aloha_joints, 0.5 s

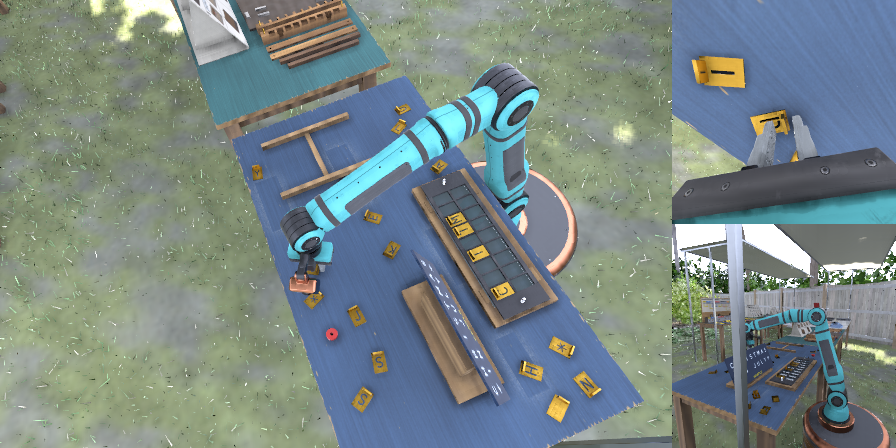R joints 9 12 94 0 74 -53, 765 -106 875, 0 0 -100, -70 72 0, 24. Base. Camera 904 352 1918, -22 -44 -87, -80 60 -10
[0.149, 0.212, 1.641, -0.005, 1.286, -0.920, 0.22, 0.000, 0.000, 0.000]

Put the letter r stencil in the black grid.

[0.149, 0.213, 1.649, -0.005, 1.278, -0.920, 0.00, 0.000, 0.000, 0.000]
